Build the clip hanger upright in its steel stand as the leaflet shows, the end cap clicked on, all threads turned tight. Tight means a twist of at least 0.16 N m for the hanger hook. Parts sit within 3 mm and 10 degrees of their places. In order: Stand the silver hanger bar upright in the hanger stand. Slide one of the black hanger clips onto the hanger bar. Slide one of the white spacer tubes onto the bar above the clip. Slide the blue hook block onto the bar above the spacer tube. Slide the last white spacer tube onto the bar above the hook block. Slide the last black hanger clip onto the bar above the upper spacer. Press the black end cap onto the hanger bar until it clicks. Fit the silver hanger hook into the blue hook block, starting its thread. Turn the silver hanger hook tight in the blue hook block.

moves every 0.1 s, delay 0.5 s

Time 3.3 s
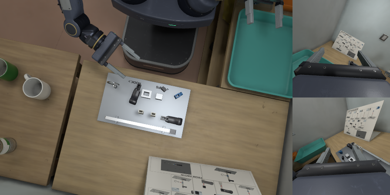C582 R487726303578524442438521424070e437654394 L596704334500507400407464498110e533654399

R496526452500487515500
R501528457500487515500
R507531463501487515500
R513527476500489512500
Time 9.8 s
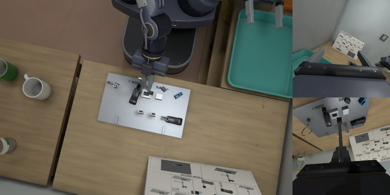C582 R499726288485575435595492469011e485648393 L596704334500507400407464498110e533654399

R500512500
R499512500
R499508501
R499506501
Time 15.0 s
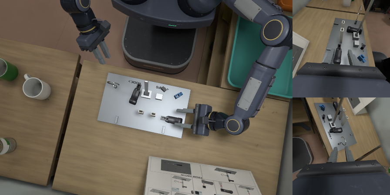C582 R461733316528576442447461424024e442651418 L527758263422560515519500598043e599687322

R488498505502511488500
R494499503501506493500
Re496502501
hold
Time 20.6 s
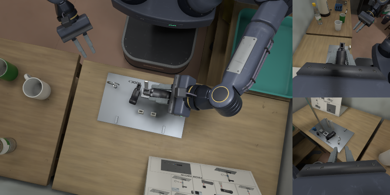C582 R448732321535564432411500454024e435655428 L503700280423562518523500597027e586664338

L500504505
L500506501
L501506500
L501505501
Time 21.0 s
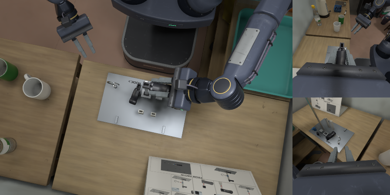C582 R448732321535564432411500454024e435655428 L503695285423562518523500597027e588661342

L501505501
hold
hold
L500499501
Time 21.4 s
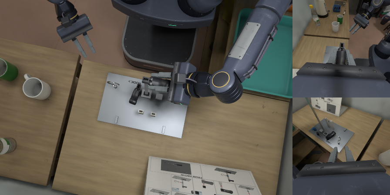C582 R448732321535564432411500454024e435655428 L503696288423562518523500597027e589660344

hold
L500501501
L501511501
L501523501
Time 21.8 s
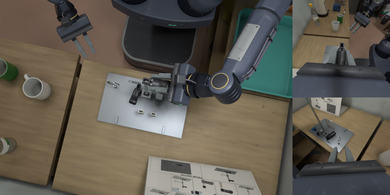C582 R448732321535564432411500454024e435655428 L503699288423562518523500597027e589660344

L501533501
L500539501
L501542501e506508490
L501542501e506510489
L501543501
L500543501500499500500
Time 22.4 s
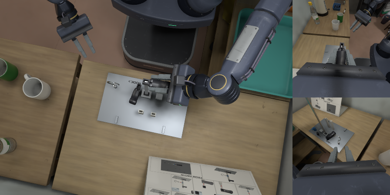C582 R448732321535564432411500454024e435655428 L503703288423562518523500597027e589661344

L501541501
L501542501
L501542501
L500543501
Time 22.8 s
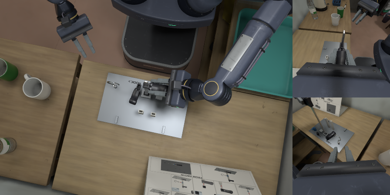C582 R448732321535564432411500454024e435655428 L503721288423561518523500597027e591664340

L501543501499500500500
L501541501
L501534501
L500526501
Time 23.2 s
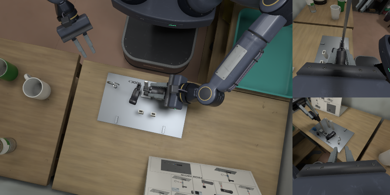C582 R448732321535564432411500454024e435655428 L503736288423561518522500598027e592669334

L500515501
L501508501500500500512
hold
hold
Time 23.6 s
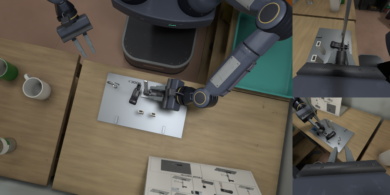C582 R448732321535564432411500454024e435655428 L503757288423561517522500597027e592677326

hold
hold
hold
L506491499
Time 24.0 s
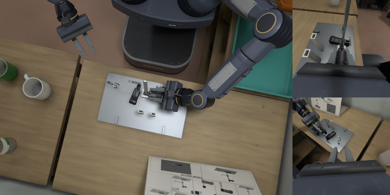C582 R448732321535564432411500454024e435655428 L503765288423561517522500597027e592681323

L513482497
L520475496
L523473493500500500489
L522478480e507498504
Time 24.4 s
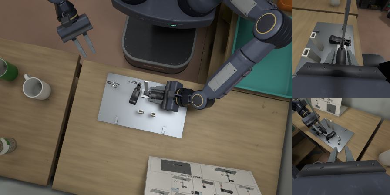C582 R448732321535564432411500454024e435655428 L503765288423561517522500597039e592681323

L517487466e501511491
L505495460
L493498463
L485498474
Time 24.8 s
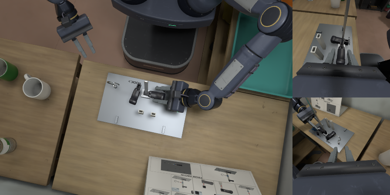C582 R448732321535564432411500454024e435655428 L509758287423561517522500598039e594678326

L484499484
L490499493
L496499498
hold
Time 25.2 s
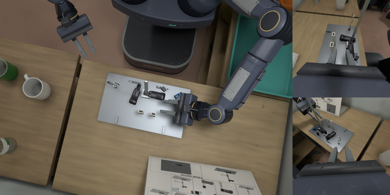C582 R448732320535564432411500454024e435655428 L513753273423561518522500597028e594680324

hold
L497508502
L493516503
L490520504
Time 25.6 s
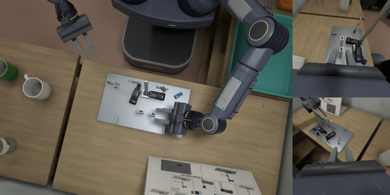C582 R448732321535564432411500454024e435655428 L508753266423561518522500597028e588685319

L490520503
L491519503
L492516502
L495509502
hold
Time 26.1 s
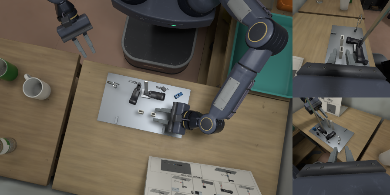C582 R448732321535564432411500454024e435655428 L507756267423561518522500597028e588687318

hold
L501499501500500500472
hold
hold
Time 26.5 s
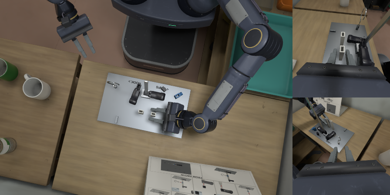C582 R448732321535564432411500454024e435655428 L503764268423561518522500597028e586691315

hold
hold
hold
hold
hold
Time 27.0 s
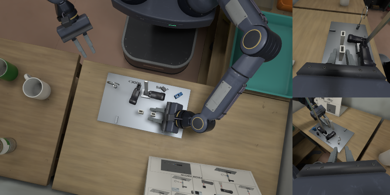C582 R448732321535564432411500454024e435655428 L502765268423561518522500597028e585691315

L500489501
L500477501
L500466502
L500459503
L499454505
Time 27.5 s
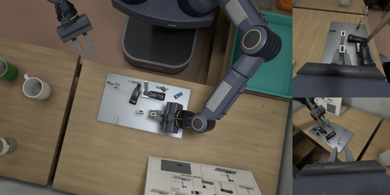C582 R448732321535564432411500454024e435655428 L502765268423561518522500597011e585691315

L499450506
L499450507
L499449507
L499450508
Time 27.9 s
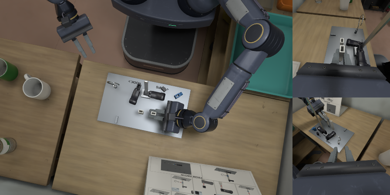C582 R448732321535564432411500454024e435655428 L502757268423561517522500598011e585686318

L499451508
L499449508
L498451510e499489511
L498454514
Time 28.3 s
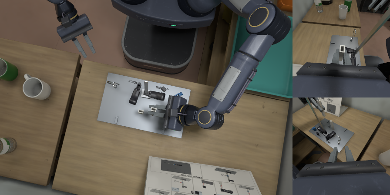C582 R448732321535564432411500454024e435655428 L502734271423561517522500598011e585677324

L497457517
L497465516
L498475513
L499487509
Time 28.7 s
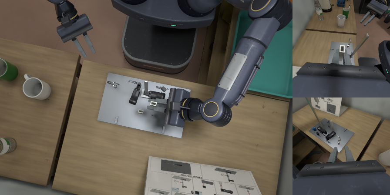C582 R448732321535564432411500454024e435655428 L501714273423562517522500598011e584669331

hold
hold
hold
L498493505
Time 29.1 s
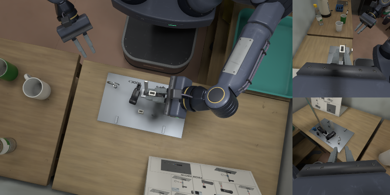C582 R448732321535564432411500454024e435655428 L500698279423562517522500598011e584664337

L496486510
L494481515
L493481517
L493488517
L494496515
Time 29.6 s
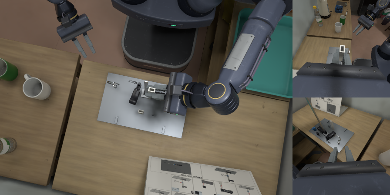C582 R448732321535564432411500454024e435655428 L500696281423561518522500597011e584663338

L497504509
L500506503
L501506500
L501506501
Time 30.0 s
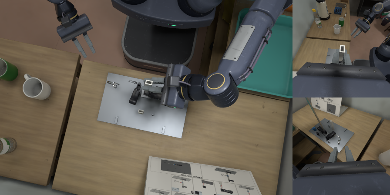C582 R448732321535564432411500454024e435655428 L497689286423561517522500598011e584660342

L501506501
L501505501
hold
hold
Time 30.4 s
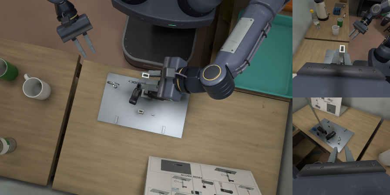C582 R448732321535564432411500454024e435655428 L496690290423561518522500598011e585659344

hold
L500511501
L500525501
L501536501
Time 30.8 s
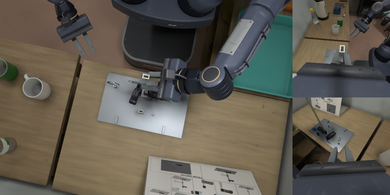C582 R448732321535564432411500454024e435655428 L496692290423561518522500597011e585659344

L501541501
L501544501
L501543501
L501543501500500499500
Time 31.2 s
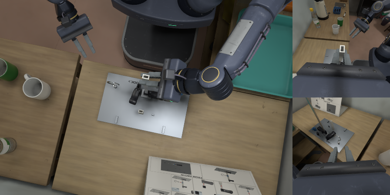C582 R448732321535564432411500454024e435655428 L496693290423561517522500598011e585659344

L501543501
L501544501e503513484
L501543501499500500500e504515483
L501542501
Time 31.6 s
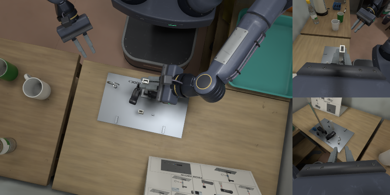C582 R448732321535564432411500454024e435655428 L495708290423561518522500597011e587661342

L501542501
L500536501
L500527501
L500517501
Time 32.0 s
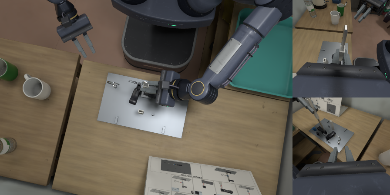C582 R448732321535564432411500454024e435655428 L496730290423562518522500597011e587666336

L501508500500500500513
L501502500
hold
hold
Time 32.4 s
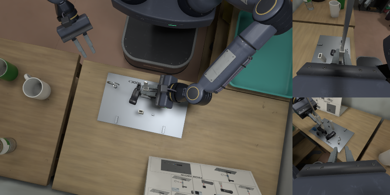C582 R448732321535564432411500454024e435655428 L496745290423562518523500597011e588672329

hold
hold
hold
hold
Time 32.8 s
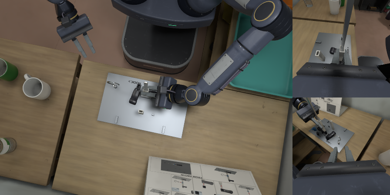C582 R448732321535564432411500454024e435655428 L496752290423562518523500597011e588674327

L512495499
L526490496
L538486494500498500500
R502500501500501500507 L544484495500495500500
R511502497500506500500 L548485501500487500500
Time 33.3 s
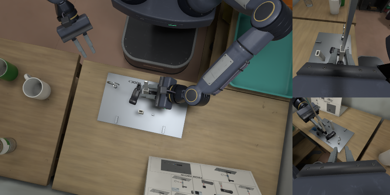C582 R448732321535564432411500454024e435655428 L496752290423562518523500597024e588674327

R522506492499511500500 L551485506500480499500
R534509487499516500500 L552484509500476499500
R540512484500519499500 L551485509500476500500
R534511486500517499500 L541489508501481500500
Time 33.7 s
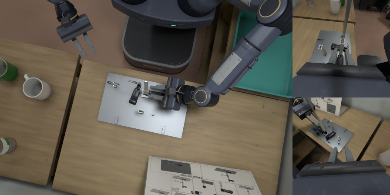C582 R448732321535564432411500454024e435655428 L503749288423562517522500597024e592672331

R526508490500514500500 L531492506501486500500
R521506493499512500500 L525492505500488499500
R522506493500511500500 L526492505500488499500
R529508490500515500500 L535489507500484500500
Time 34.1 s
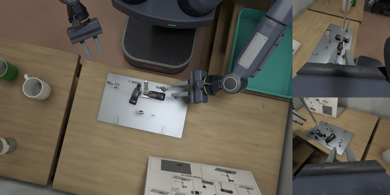C582 R457734317525564427405500467031e438653424 L526742289422563496496500600024e602662349

R538511486500519500500 L546487508500479500500
R545514485500522500500 L554485510500476499500
R545513484500523500500 L555484510501476499500
R544513484500523500500 L555484510501476500500
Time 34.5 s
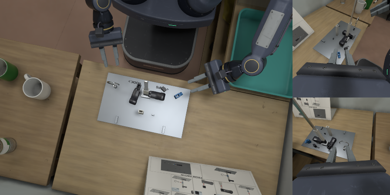C582 R468738312511564424401501487031e449648412 L539739291424562480474500597024e603655365

R545514485500523500500 L555485511500476500500
R544515486501522499500 L554485511500476499500
R545515486501523499500 L555484511501475499500e474497524
R544515487501523499500 L554485511501476499500e475497517
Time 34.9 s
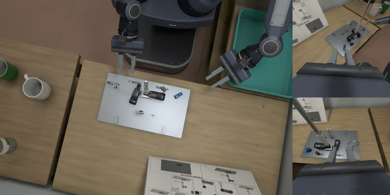C582 R484743305489564424401501515031e475646398 L559733294435563458446500584024e599650382

R546516487501523499500 L554485512500476499500
R545515487501522499500 L546487510500480499500
R544514487501521499500 L534490508500484499500
R537511489501518499500 L519494505500491500500
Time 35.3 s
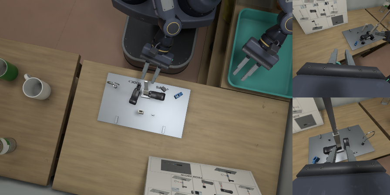C582 R503749298465564432411500546031e503654387 L583727298454563438420500560024e590647397

R528508492501514499500 L507497503
R515503496500508499500
L499499501500500499500
R500499500
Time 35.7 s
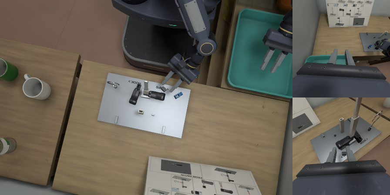C582 R522756292445565448431500573031e519670374 L605721302477564427405500530024e581647403

hold
hold
hold
L498499501
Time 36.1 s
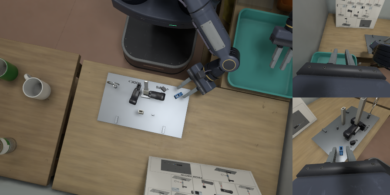C582 R534760288436567462448499586031e527685365 L610720303482564425403500523024e579647404

R498498501
Re502499503 L498499501
R499499501
hold
hold
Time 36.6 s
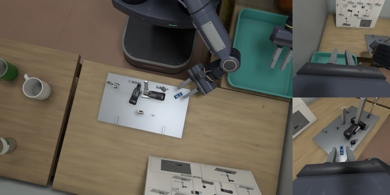C582 R534760288436567462448500586031e527685365 L610720303483564425403500523024e579647404

R496507499500503500500e497506492
R493515497500505500500e496512485
R491520495500504500500e497513486
R491521496
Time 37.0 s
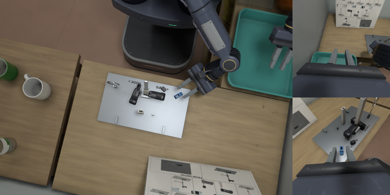C582 R534760288436567462448500586031e528685366 L610720303483564425403501523024e579646404

R491520497
R492516497
R495509499
hold
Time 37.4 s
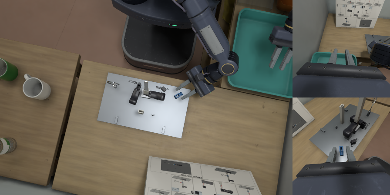C582 R533763287435567464451499587031e527687362 L610720303483564425403500523024e579647404

R500499501
R500499501499500499469
hold
R499499501500500500500
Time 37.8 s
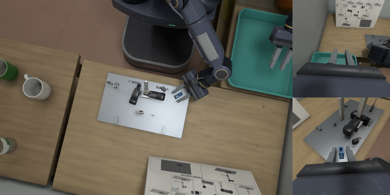C582 R529772285434567465453499588031e527691359 L610720302483564425403500523024e579647404

hold
hold
hold
hold
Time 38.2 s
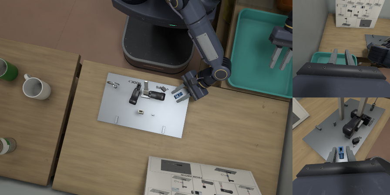C582 R529772285435567465453500588031e527691359 L610720303483564425403500523024e579647404

hold
R499487501
R499475501499498500500
R497466503498489502500
R494464506496479505500
R492464508495473506500
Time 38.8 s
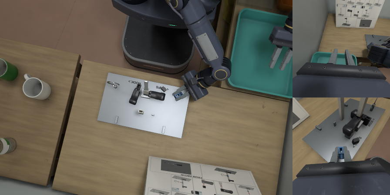C582 R529772285435567465453500588014e527691359 L610720303483564425403500523024e579647404

R493466509495471505500e484457539
R493468509496471504500e479461538
R494468509496471503500
R495468510496471502500
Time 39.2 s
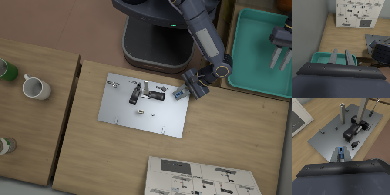C582 R528764286436566460447500585014e524685362 L610720302483564425403500523024e579647404

R496468511497471501500
R496469512498472500500
R495469512498471500500
R495469512498471500500
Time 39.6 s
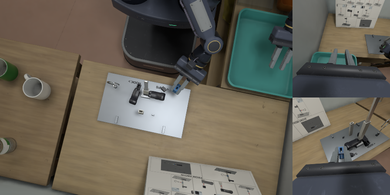C582 R526750289454558433418500557014e518666378 L610720303483564425403500523024e579647404

R495469513499470500500
R494470513500470500500
R493471512500470500500
R491473508501471500500
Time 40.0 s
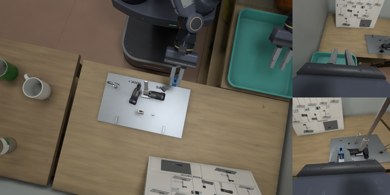C582 R524737293485554417402500518014e502653391 L610720303483564425403500523024e579647404

R489474504502471501500
R487475501502471501500
R482478499502471502500
R478478497502471502500
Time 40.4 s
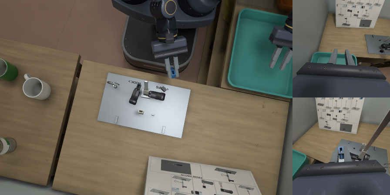C582 R523724298521553418403500475014e478646400 L610720303483564425403500523024e579647404

R478479496503471503500
R479480496503471504500
R480482497503472505500
R483485499503477506500
